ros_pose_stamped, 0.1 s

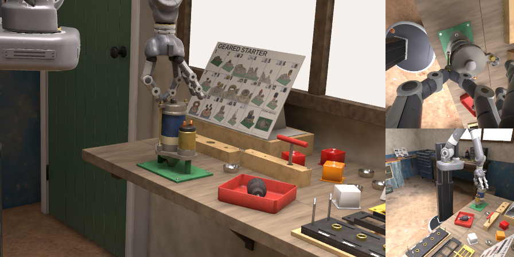R 402 232 1036, 1 0 -100, 98 20 1, 0, tips 0 -13 176, 30 107 170, 0 7 178, -30 107 170. Base. Camera 200 -1597 1382, 15 96 -23, 99 -15 5
pose: {position: {x: 0.4022, y: 0.2321, z: 1.0362}, orientation: {x: 0.633, y: 0.774, z: 0.004, w: 0.002}}
gripper: {position: 0.0000}
thumb: {thumb_x: 0.0000, thumb_y: -0.0126, thumb_z: 0.1761}
index: {index_x: 0.0303, index_y: 0.1068, index_z: 0.1701}
middle: {middle_x: 0.0000, middle_y: 0.0071, middle_z: 0.1783}
ring: {ring_x: -0.0303, ring_y: 0.1066, ring_z: 0.1702}
base: {forward: 0.0000, left: 0.0000, turn_left: 0.000}

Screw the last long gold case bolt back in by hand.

pose: {position: {x: 0.4015, y: 0.2333, z: 1.0360}, orientation: {x: 0.435, y: 0.900, z: 0.004, w: 0.001}}
thumb: {thumb_x: 0.0000, thumb_y: -0.0092, thumb_z: 0.1748}
index: {index_x: 0.0303, index_y: 0.1095, index_z: 0.1686}
middle: {middle_x: 0.0000, middle_y: 0.0041, middle_z: 0.1763}
ring: {ring_x: -0.0303, ring_y: 0.1098, ring_z: 0.1686}
base: {forward: 0.0000, left: 0.0001, turn_left: 0.000}
